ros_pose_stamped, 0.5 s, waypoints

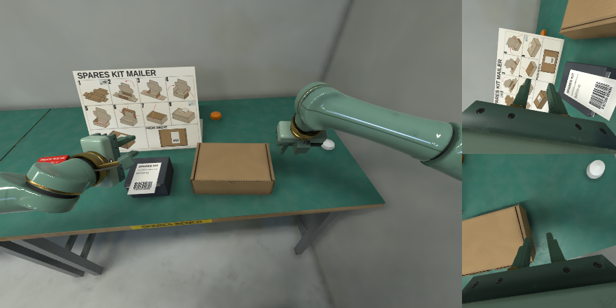R 547 -171 950, 35 -1 -94, -3 -100 0, 30. L 516 267 994, 90 -12 -43, -43 1 -90, 33. Base. Head 0 47. Camera 154 1 1351, 68 0 -73, 0 -100 0
right_pose: {position: {x: 0.5467, y: -0.1713, z: 0.9495}, orientation: {x: 0.984, y: -0.016, z: 0.177, w: 0.001}}
right_gripper: {position: 0.0304}
left_pose: {position: {x: 0.5161, y: 0.2672, z: 0.9943}, orientation: {x: -0.570, y: 0.622, z: -0.413, w: 0.342}}
left_gripper: {position: 0.0326}
base: {forward: 0.0000, left: 0.0000, turn_left: 0.000}
head: {pan: 0.001, tilt: 0.819}

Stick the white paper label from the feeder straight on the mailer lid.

right_pose: {position: {x: 0.5769, y: -0.2034, z: 0.9608}, orientation: {x: 0.996, y: -0.016, z: 0.085, w: 0.001}}
left_pose: {position: {x: 0.4010, y: 0.2636, z: 0.8829}, orientation: {x: -0.502, y: 0.564, z: -0.506, w: 0.416}}
base: {forward: 0.0000, left: 0.0001, turn_left: 0.001}
head: {pan: 0.001, tilt: 0.821}
